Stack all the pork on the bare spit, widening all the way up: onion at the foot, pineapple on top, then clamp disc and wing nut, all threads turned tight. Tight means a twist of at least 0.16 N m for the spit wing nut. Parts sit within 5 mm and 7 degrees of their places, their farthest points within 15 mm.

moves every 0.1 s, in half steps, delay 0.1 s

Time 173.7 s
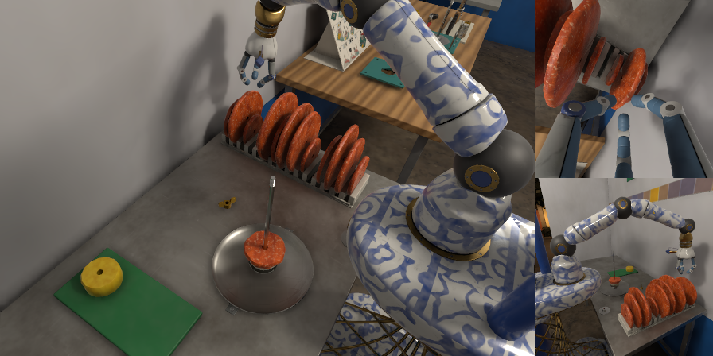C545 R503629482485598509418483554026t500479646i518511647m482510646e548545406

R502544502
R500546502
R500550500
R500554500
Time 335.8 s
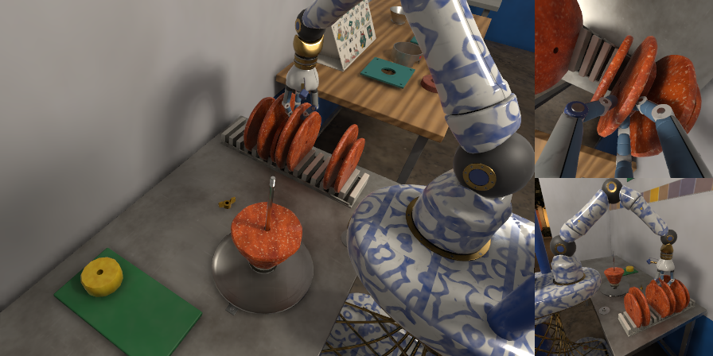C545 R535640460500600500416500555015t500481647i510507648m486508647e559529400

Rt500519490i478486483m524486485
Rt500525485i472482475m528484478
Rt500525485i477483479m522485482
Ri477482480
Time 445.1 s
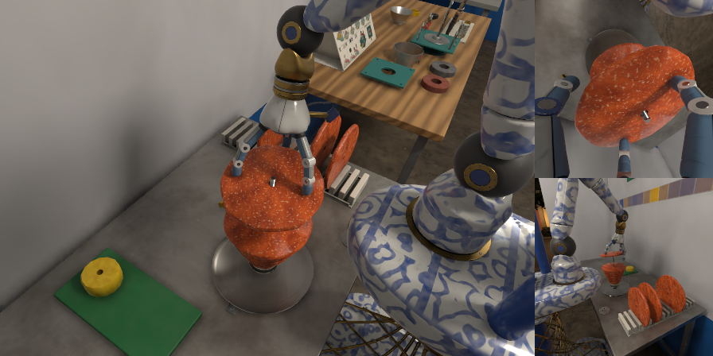C545 R515614372493597476472475407138t500424647i567539646m433540646e581505367

R500504502m502497501
R500512500i498497501
R500524500m502497501
R500544500
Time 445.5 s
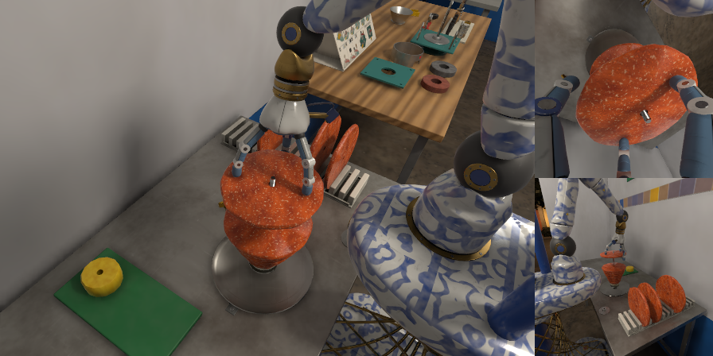C545 R515614372493597476472475407137t500424647i567539646m434538646e581505367

R500562500i497497501
R500572498i497497501
R500572498
R500562498502500500500
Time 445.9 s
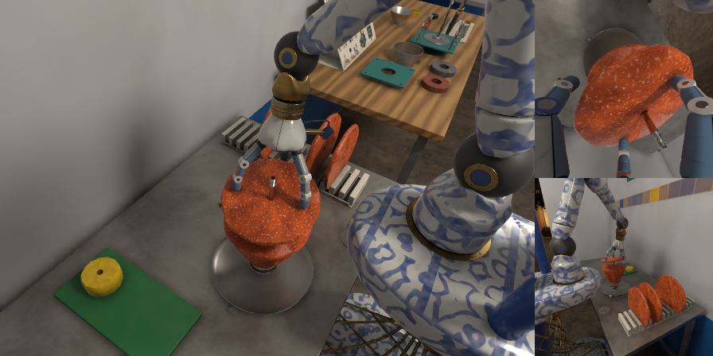C545 R515625372493597476472475407137t500424647i567539646m434538646e575508372

R500550500i497497501
R500538500
R500528500
R500518500m503498501
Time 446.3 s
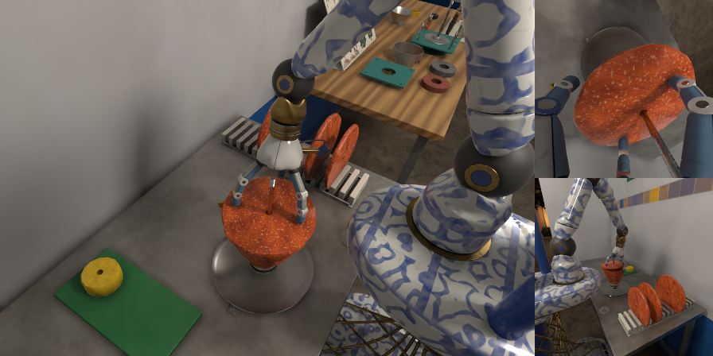C545 R515635372493597476472475407137t500424647i567537646m433538646e568511378

R500512500i496498502
R500510500i496499502
hold
hold
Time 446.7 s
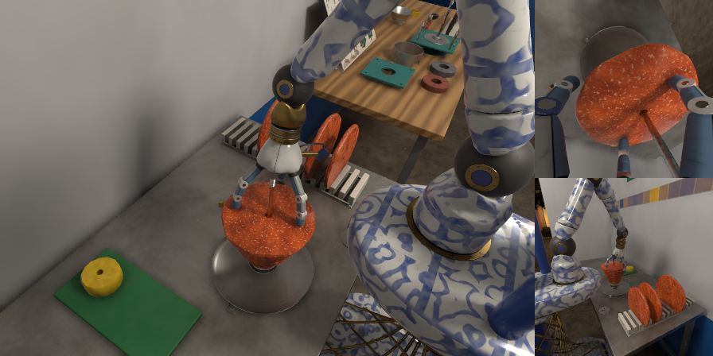C545 R515637372492597476472475407137t500424647i567538646m433538646e567512379

R500502500i495497502
R502494502
R505478515
R510462533t500502499i497498500m504498500
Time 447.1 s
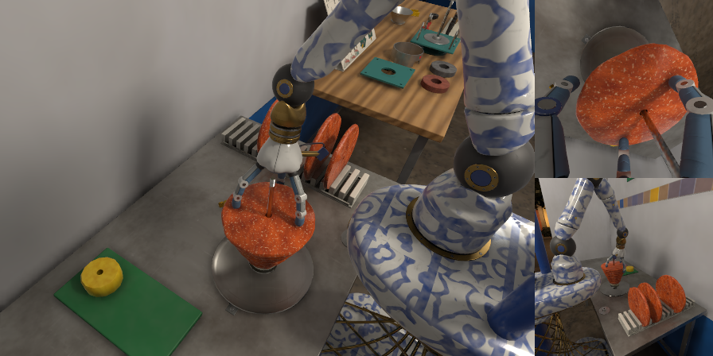C545 R515637372493597476472475407135t500424647i565538647m434537647e568512379

R517448556502502498500t500508500i496497499m506497500
R524444576500506498500t500511500i493496499m509496500
R532444588500516498500t500510500i492496499m509495500
R539448593501526496500t500508499i491495499m509495499
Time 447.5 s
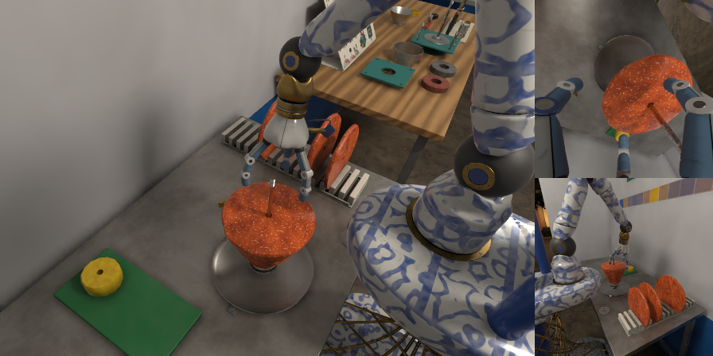C545 R518627383493597477470476408120t500431647i559534647m441534647e575509376

R545452592503536494500t500506500i491495500m509495500
R550458589504544493500t500505500i490494500m510495500
R555466584504548491500t500506500i490494500m510494500
R558474579504548491500t500507500i490494500m510494500
